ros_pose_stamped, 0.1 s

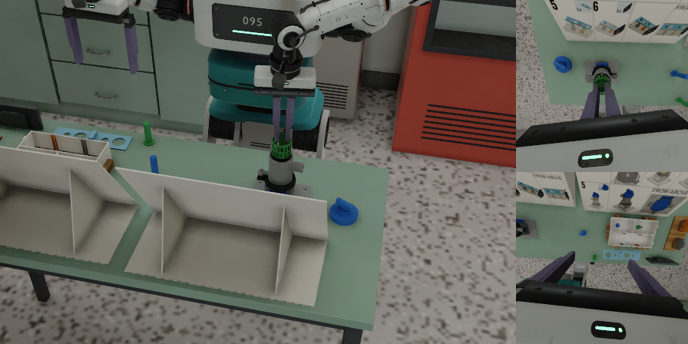R 350 -300 306, 0 0 -100, -7 -100 0, 128. L 383 123 196, 0 -1 -100, 16 -99 1, 13. Base. Camera 1534 313 1085, -74 -16 -65, -21 98 1
right_pose: {position: {x: 0.3502, y: -0.3002, z: 0.3058}, orientation: {x: 0.999, y: -0.037, z: -0.001, w: 0.002}}
right_gripper: {position: 0.1280}
left_pose: {position: {x: 0.3833, y: 0.1234, z: 0.1962}, orientation: {x: 0.997, y: 0.081, z: -0.001, w: 0.003}}
left_gripper: {position: 0.0125}
base: {forward: 0.0000, left: 0.0000, turn_left: 0.000}

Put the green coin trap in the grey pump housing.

right_pose: {position: {x: 0.3505, y: -0.3001, z: 0.3058}, orientation: {x: 0.999, y: -0.037, z: -0.001, w: 0.002}}
left_pose: {position: {x: 0.3827, y: 0.1226, z: 0.1922}, orientation: {x: 0.997, y: 0.081, z: -0.001, w: 0.003}}
left_gripper: {position: 0.0002}
base: {forward: 0.0001, left: 0.0000, turn_left: 0.000}
